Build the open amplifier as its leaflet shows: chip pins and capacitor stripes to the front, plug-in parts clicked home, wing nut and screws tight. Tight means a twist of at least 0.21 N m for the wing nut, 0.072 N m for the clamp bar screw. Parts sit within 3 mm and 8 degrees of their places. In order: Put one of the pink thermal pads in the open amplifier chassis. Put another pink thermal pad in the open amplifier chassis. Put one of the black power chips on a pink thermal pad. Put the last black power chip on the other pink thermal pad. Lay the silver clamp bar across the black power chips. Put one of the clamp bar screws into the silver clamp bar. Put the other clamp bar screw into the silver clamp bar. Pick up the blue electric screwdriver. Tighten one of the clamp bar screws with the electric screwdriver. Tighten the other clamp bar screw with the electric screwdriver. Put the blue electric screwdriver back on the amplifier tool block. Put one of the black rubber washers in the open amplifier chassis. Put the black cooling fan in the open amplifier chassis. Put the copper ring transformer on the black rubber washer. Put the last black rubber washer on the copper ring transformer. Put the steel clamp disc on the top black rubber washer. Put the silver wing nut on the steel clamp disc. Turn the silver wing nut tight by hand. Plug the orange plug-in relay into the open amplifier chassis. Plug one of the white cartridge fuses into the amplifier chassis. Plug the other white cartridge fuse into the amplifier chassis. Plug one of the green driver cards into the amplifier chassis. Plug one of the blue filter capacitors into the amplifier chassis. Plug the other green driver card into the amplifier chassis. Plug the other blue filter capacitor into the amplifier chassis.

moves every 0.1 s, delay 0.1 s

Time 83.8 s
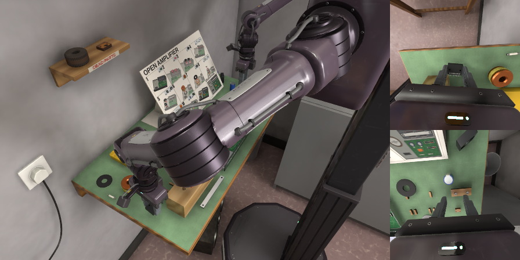C544 R559689530500600500552500586041e618574535 L465693365500600500423500563035e499575320

L493487543500502501500
L506488547500506501500
L517489552500512500500
L525490556500517500500
L527490557500522500500e485502538
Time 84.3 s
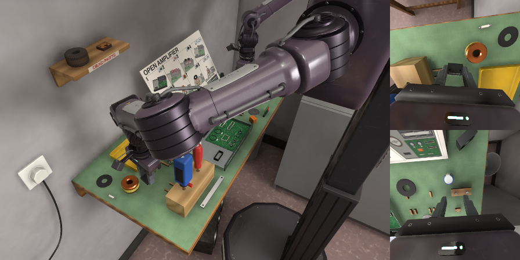C544 R560689530500600500552500586041e619574535 L463687390500600500429500570035e492578334

L527490557500525500500e486501541
L526489557500526500500e488502546
L527489557500527500500e491502548
L527490557500528500500e494501551
L528491557500529500500e497498555
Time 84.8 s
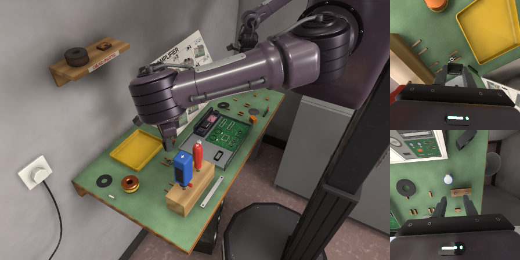C544 R559689530500600500552500586041e619574535 L478682422500600500469500595035e486579356

Re494499500 L531494555500529500500
L535498552501528500500
L540503548501526500500
L544506545501525500500
L545508542500522500500
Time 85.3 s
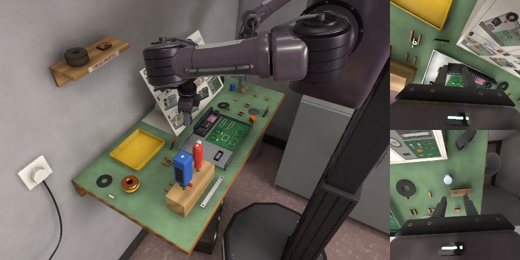C544 R559689530500600500552500586041e618573535 L497680452500600500522500598035e488579385

L543510540500519500500
L536514534501513500500
L528518525501508500500
L515520513
L505520503
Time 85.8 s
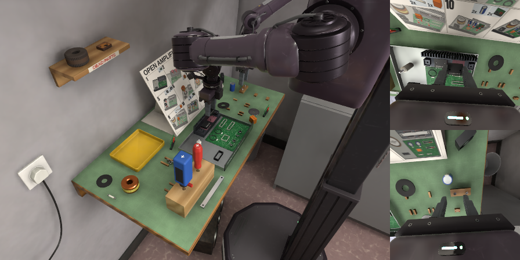C544 R560689530500600500552500586041e618573535 L518687472500600500551500586035e502585408

L500512498
L500503498
hold
hold
hold
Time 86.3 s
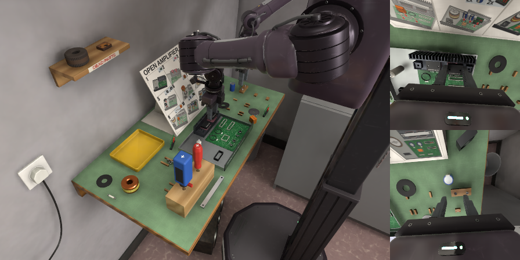C544 R559689530500600500552500586041e618573535 L520693473500600500551500586035e505588410

hold
L500499497
hold
hold
L501499498
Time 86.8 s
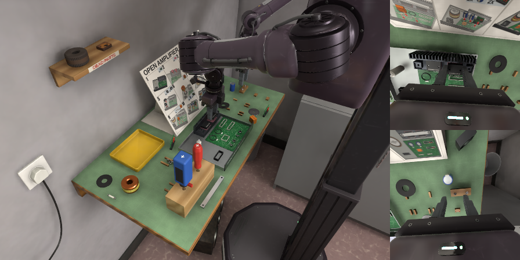C544 R560689530500600500552500586041e618573535 L520693473500600500551500586035e504588409

hold
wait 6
L500500498
L500502498
L500504498
L501504498
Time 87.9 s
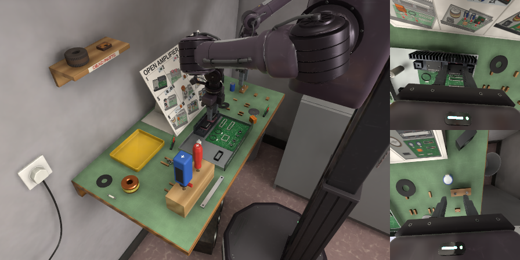C544 R560689530500600500552500586041e618573535 L520694473500600500551500586035e504588409

L501504498
L500504498
L500503499
hold
hold
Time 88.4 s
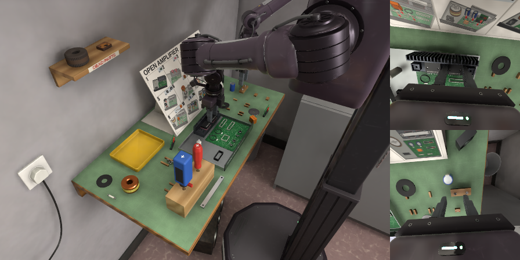C544 R560689530500600500552500586041e618573535 L520696472500600500552500586035e505590410

hold
L500501498500500500515
L500501498500500500504
L500495499
L500484499500499500500
L500470497500495500500
L501461490501489501500
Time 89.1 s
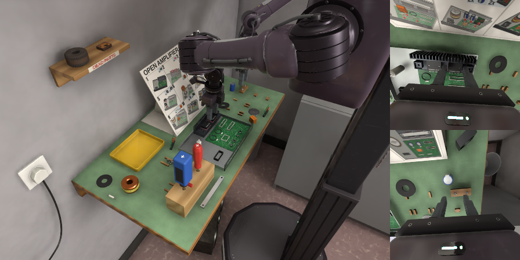C544 R559690530500600500552500586041e618573535 L519692473500600500550500587039e504588409

L501464477501483502500e480485479
L502480458500478502500e479493468
L503493444500473502500e480501459
L504499436500468503500e481496458
L504501434500464504484e485495460
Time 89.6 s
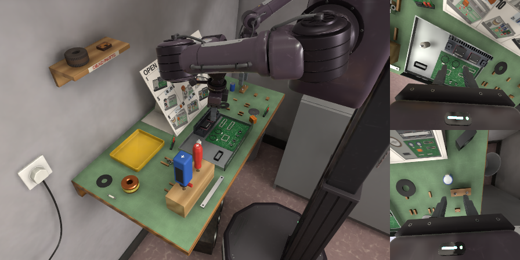C544 R560689530500600500552500586041e618573535 L520679453496600501512500599039e493583394

L504500434499462504500e488493462
L505500433498462503500e491495461
L504500433498463503500e495503454
L504500434498465502500e500507449
L504498436497469502500
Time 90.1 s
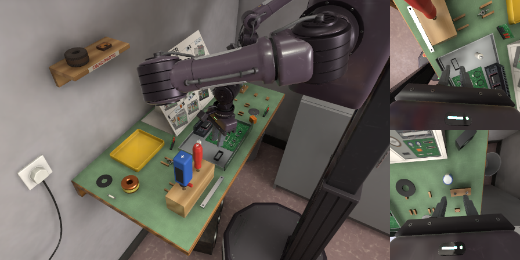C544 R560690530500600500552500586041e618573535 L521680417491599494444499583023e486581370

L504502441497473502500
L504513452498479501500
L503525467499486501500
L502534484499493500500
L501533496
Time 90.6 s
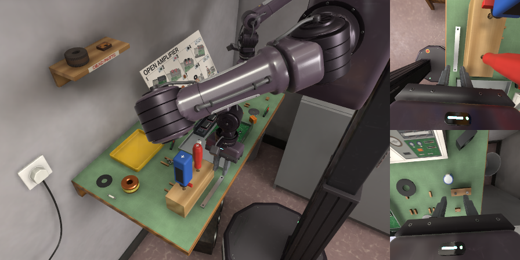C544 R560689530500600500552500586041e618573535 L522687391492599488416500554023e489584347

L500525500500500500500
L500516501
L501509500
hold
hold
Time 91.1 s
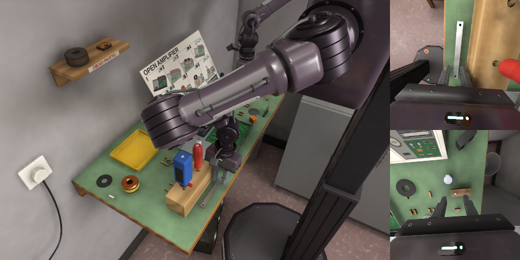C544 R559689530500600500552500586041e618573535 L522698392492599487416500554023e491590348

hold
L500500499
hold
L501502499
L501507500e499502506
L501510501
